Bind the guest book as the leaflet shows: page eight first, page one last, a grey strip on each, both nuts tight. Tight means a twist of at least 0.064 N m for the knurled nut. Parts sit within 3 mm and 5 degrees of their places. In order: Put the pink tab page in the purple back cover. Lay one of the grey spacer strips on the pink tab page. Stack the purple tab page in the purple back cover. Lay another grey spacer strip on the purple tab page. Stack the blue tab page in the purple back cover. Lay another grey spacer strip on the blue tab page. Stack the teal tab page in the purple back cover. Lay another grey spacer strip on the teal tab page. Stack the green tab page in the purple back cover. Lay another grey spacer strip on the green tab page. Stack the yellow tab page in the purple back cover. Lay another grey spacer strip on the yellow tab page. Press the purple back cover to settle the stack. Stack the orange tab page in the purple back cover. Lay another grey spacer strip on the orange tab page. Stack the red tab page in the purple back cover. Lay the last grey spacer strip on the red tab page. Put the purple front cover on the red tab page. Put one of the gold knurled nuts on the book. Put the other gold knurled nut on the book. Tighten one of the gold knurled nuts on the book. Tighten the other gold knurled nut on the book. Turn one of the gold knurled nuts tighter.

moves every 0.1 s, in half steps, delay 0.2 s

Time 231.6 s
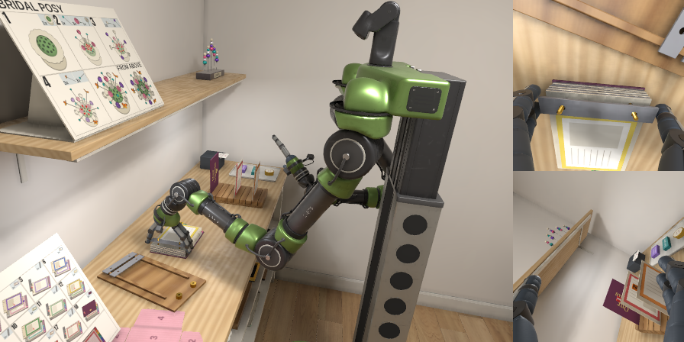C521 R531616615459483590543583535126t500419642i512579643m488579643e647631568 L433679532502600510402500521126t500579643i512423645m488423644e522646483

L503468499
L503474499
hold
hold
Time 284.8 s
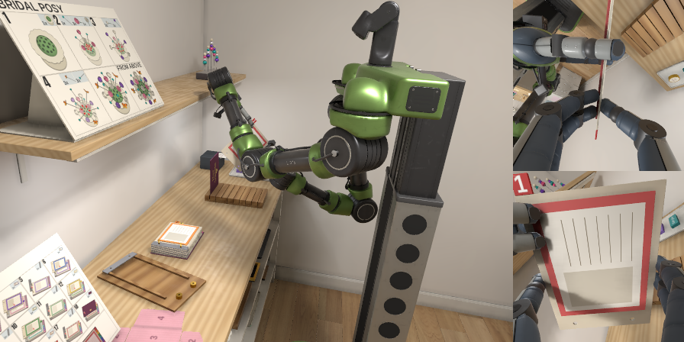C521 R493611607456504589561575527126t500427645i512572646m488572646e609653574 L495589608559579516461510592000t500509645i512493646m488493646e508600531

L472462484t500502500i500496500m500496500
L486476488t500507500i500491500m500491500
L496492494t500516500i500484500m500484500
R503498499 Lt500523500i500477500m500477500
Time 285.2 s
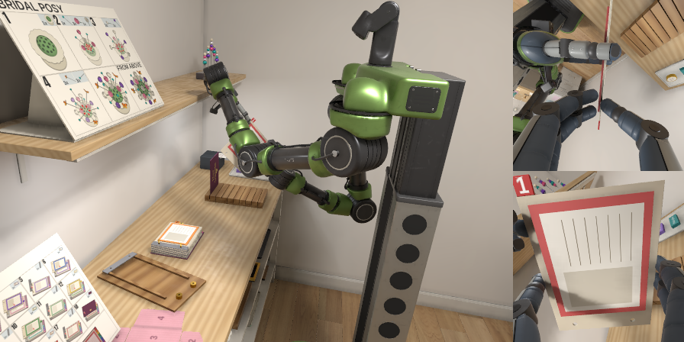C521 R493610607456504590561574527126t500426645i512572646m488572646e608653574 L491584607559579516461510592004t500512645i512490646m488490647e505596531

Lt500527500i500473500m500473500
Lt500528500i500472500m500472500
Lt500528500i500472500m500472500
Lt500526500i500475500m500474500
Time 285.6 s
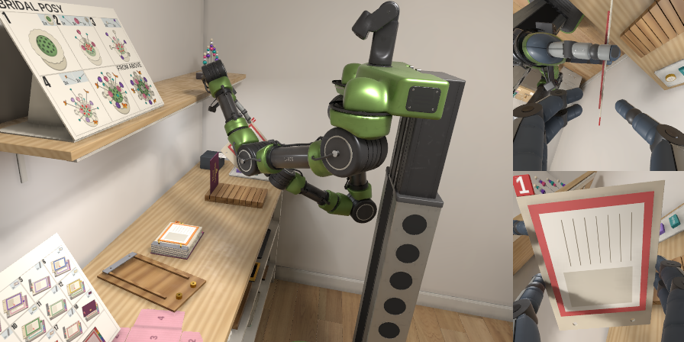C521 R493610607456504590561575527126t500426645i512572646m488572646e608653574 L490583606559579516461510592048t500534645i512468647m488468647e504595531

Lt500527498i500473498m500472498
Li500479497m500480497
Ri500494501 Lm500488497
Lt500504499
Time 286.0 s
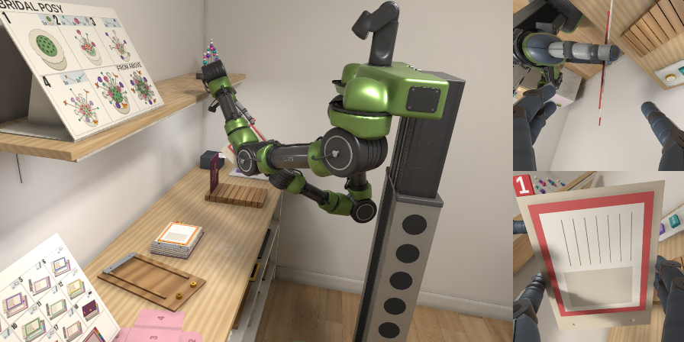C521 R493610607456504590561575527126t500426645i512572646m488572646e608653574 L490583606559579516461510592116t500568646i512435647m488434647e504595531

hold
R498502495498500499500 L498498490502498501500
R487518487488500496500 L481498466500488504500
R470538479479498492500 L461498438500476509500
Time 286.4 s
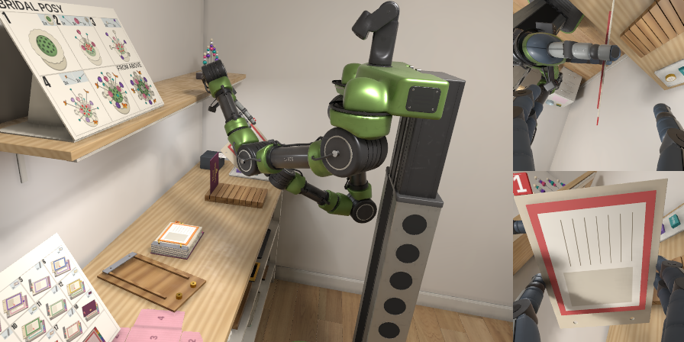C521 R493610607456504590561575527126t500427645i512572646m488572646e608653574 L490583606559579516461510592126t500579644i512422645m488423645e504595531

R453554468469496487500 L445504412500464513500
R443564463461496483500 L440510396501458516500
R438568458458494481500 L441518390501454516500
R440570459457494479500 L443522389499454515500
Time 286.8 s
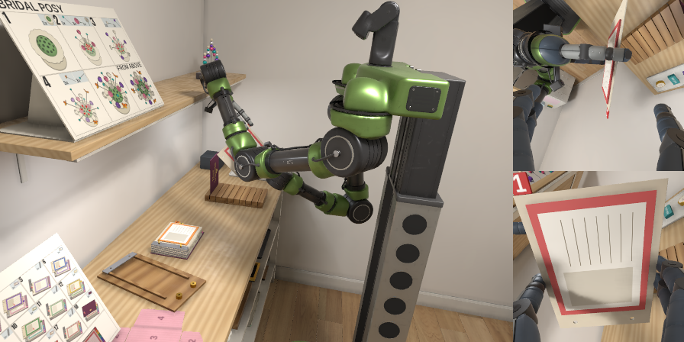C521 R489616605455514588563575520126t500427645i512572646m488572646e603654574 L485583599553582522451508587126t500579644i512422645m488423645e502600527

R442568460457494479500 L445526390499454515500
R442566460457494479500 L444530392497454514500
R442564460457494479500 L442532391497454514500
R440564459457494479500 L442536391496454513500
